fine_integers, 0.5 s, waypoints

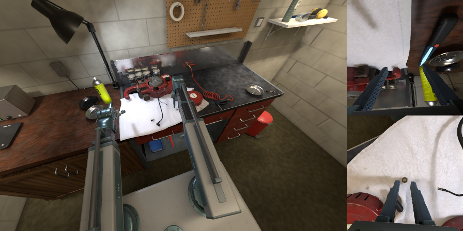R 658 -262 46, 0 0 -100, 46 89 0, 24. L 663 170 116, 71 0 -70, 1 100 0, 80. Camera 34 -25 741, 60 -20 -77, -32 -95 0
65758,-26236,4583,7362,30530,53,2450,66297,17034,11643,89,23522,15,8000

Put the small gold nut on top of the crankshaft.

65813,-26250,1695,7301,30590,54,2449,66275,17108,8746,89,23519,14,8000
